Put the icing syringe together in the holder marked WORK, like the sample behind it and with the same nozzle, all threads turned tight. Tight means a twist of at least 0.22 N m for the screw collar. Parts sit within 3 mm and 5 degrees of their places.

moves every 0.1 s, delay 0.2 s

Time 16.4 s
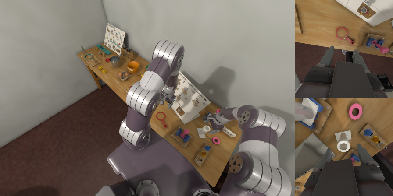C556 R612702320500600500504500400080e590590284 L530679358501600500570499429062e513559331

L497498502
hold
hold
hold
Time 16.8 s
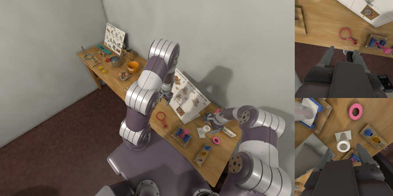C556 R612702320500600500504500400080e590591284 L527677361500600500570500429062e511559332

hold
hold
L501499498
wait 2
L500499498
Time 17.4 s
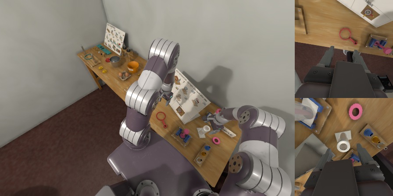C556 R612702320500600500504500400080e590591284 L527677361500600500570500429062e511559332

hold
R500500499
R500503499
R500508500
R500515500
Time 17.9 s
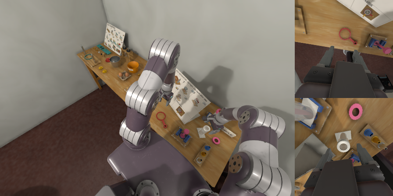C556 R612703320500600500504500400080e590591284 L527677361500600500570500429062e511559332

R500520500500501499500
R500521499
R500519499500500500500
R500513498
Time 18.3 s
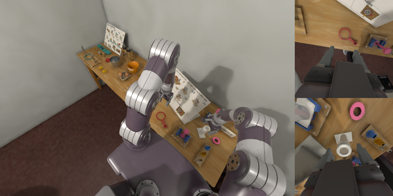C556 R612710320500600500503500400080e591596285 L527677361500600500570500429062e511559332

R500508498
hold
R499500499
R499499499500500500460
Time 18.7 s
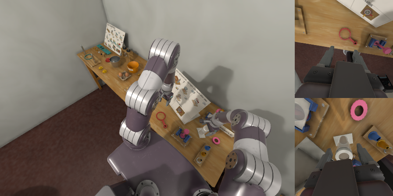C556 R612715320500600500504500400080e591602286 L527677361500600500570500429062e511559332

R500499499500500500460
R500499499500500500460
R500499499500500500460
R500499499500500500490
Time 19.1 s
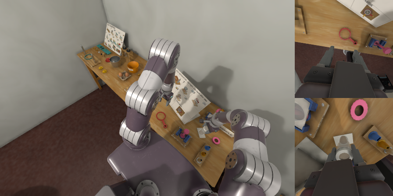C556 R612715320500600500504500400046e591602286 L527677361500600500570500429062e511559332

R500499499500500500490
R499499499500500500490
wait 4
R500492499
R500484499501499500500
R498470499501495500500
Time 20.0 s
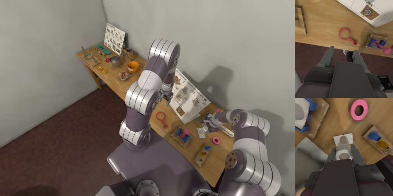C556 R612715320500600499504499400046e591602286 L527677361500600500570500429062e511559332

R495458498500491500500
R490448498499486500500
R485445497499483500500
R477448496500481500500
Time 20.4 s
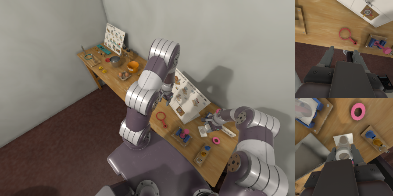C556 R611704320500600501510501401046e590592284 L527677361500600500570500429062e511559332

R471453495500480500500
R468462494499482501500
R469472494499485501500
R473481495500488501500
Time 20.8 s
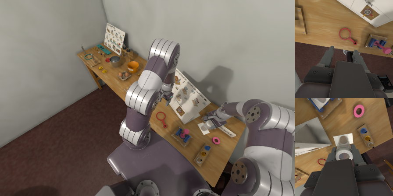C556 R602683319501600501536500407046e581573279 L527677361500600500570500429062e511559332

R475487495500490500500
R471488495500489500500
R464487494500487500500
R460490492499487501500
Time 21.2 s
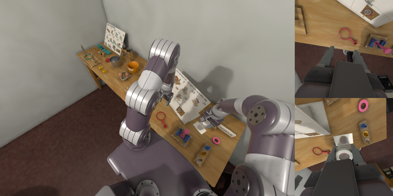C556 R591674317501600501553500415046e574564275 L527677361500600500570500429062e512559332

R460495492499489501500
R469506494500492501500
R481514496500495501500
R492515497
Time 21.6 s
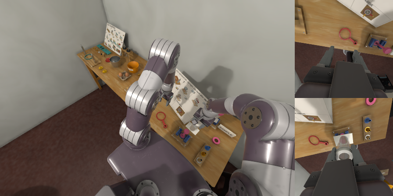C556 R575671314501600500567500426046e565560273 L527677361500600500570500429062e512559332

R498511498
hold
hold
R499499499
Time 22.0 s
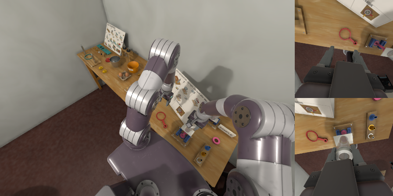C556 R570676313500600500570500429046e563562275 L528677361500600500570500429062e512559332

hold
hold
hold
hold
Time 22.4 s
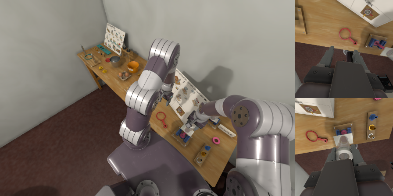C556 R570677314500600500570500429046e563563276 L528677361500600500570500429062e512559332

hold
hold
R500499498
hold
R500499498
hold
R500499498
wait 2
R500500496
R500502495
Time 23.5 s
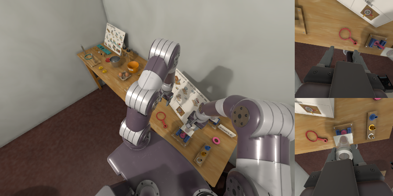C556 R570677313500600500570500429046e563563276 L527677361500600500570500429062e512559332

R500503496
R500505498
R500512498
R500521498
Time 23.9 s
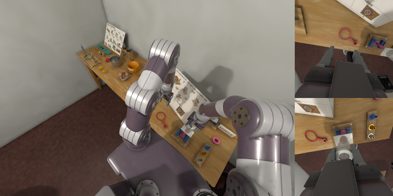C556 R570678312500600500570500429046e563563276 L527677361500600500570500429062e512559332

R500527498
R500528498
R500528498
R500528498
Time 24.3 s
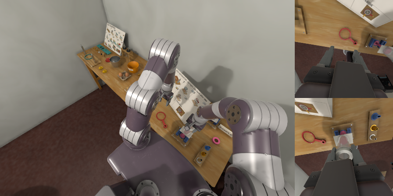C556 R570686312500600499570500429046e564569280 L528677361500600500570500429062e512559332

R500524498
R500519498
R500511499
R500504498
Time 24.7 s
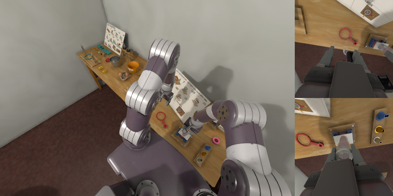C556 R570698312500600500570500429046e565578285 L527677361500600500570500429062e512559332

R500500499
hold
hold
hold
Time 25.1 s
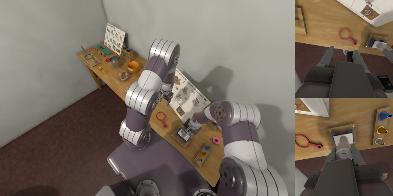C556 R570702312500600500570500429046e565581286 L527677361500600500570500429062e512559332

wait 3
R500500499
R500502499
R500504499
R500505499
R500505499
